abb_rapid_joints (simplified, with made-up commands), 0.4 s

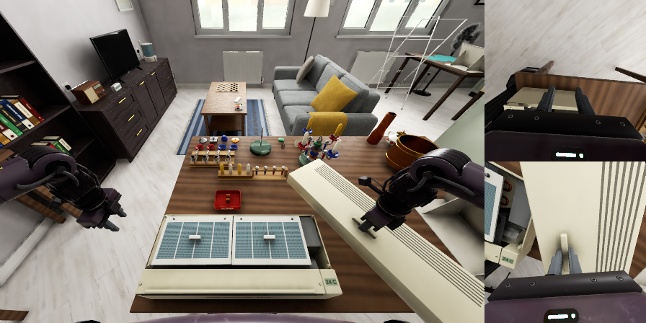R joints 95 88 -102 115 -83 -3 86, 363 -408 219, 0 0 -100, 51 -86 0, 12. L joints 107 85 -117 109 -80 -2 24, 384 425 213, 0 0 -100, 100 1 0, 40. Torso joints 781. Base. Head 0 45. Camera 135 0 754, 70 0 -71, 0 -100 0
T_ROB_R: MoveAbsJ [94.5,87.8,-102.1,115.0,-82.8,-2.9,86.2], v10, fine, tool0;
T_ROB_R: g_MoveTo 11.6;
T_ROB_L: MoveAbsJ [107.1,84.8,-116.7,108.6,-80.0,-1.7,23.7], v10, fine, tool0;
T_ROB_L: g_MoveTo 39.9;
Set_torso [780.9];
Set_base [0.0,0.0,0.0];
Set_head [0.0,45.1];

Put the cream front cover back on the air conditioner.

T_ROB_R: MoveAbsJ [118.1,78.2,-121.8,127.7,-83.2,1.7,94.8], v300, fine, tool0;
T_ROB_R: g_MoveTo 0.0;
T_ROB_L: MoveAbsJ [107.4,85.0,-116.5,108.8,-80.7,-1.5,23.7], v10, fine, tool0;
Set_torso [777.4];
